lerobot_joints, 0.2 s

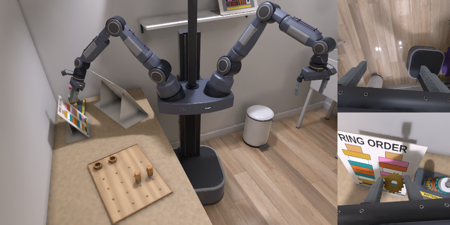R joints 115 22 19 90 32 31 113, 39 -745 998, 26 -42 -87, -86 -52 -1, 43. L joints 31 13 -2 83 -17 73 -29, 387 497 1120, 0 0 -100, 0 -100 0, 110. Torso joints 588. Base. Camera 1331 -228 1730, -82 4 -57, 8 100 -5
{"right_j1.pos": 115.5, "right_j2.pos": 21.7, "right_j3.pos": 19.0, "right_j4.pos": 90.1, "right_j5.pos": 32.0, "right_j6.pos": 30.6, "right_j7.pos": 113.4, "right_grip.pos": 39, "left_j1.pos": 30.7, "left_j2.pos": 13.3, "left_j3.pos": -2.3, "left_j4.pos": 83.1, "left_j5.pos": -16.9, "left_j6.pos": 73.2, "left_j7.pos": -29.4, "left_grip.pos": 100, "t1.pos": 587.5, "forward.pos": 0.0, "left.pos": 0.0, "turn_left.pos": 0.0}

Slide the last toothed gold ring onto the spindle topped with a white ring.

{"right_j1.pos": 113.4, "right_j2.pos": 23.3, "right_j3.pos": 10.5, "right_j4.pos": 83.4, "right_j5.pos": 34.5, "right_j6.pos": 35.4, "right_j7.pos": 115.0, "right_grip.pos": 30, "left_j1.pos": 30.7, "left_j2.pos": 13.3, "left_j3.pos": -2.3, "left_j4.pos": 83.1, "left_j5.pos": -16.9, "left_j6.pos": 73.2, "left_j7.pos": -29.4, "left_grip.pos": 100, "t1.pos": 587.8, "forward.pos": 0.0, "left.pos": 0.0, "turn_left.pos": 0.0}
